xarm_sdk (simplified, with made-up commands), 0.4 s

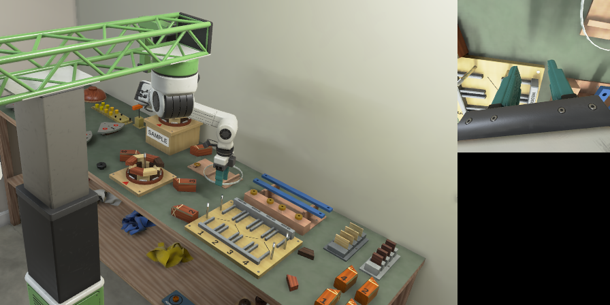R 642 22 112, 0 0 -100, 95 31 0, 44. Base. Camera -645 -992 1126, 70 54 -48, 65 -76 10
arm.set_servo_cartesian([642.3, 21.6, 112.2, 179.9, -0.1, 108.3])
arm.set_gripper_position(397)
base.move(0.0, 0.0, 0.0)

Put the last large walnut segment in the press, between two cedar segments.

arm.set_servo_cartesian([647.5, -84.4, 111.0, 180.0, -0.2, 106.9])
base.move(0.0, -0.2, 0.0)
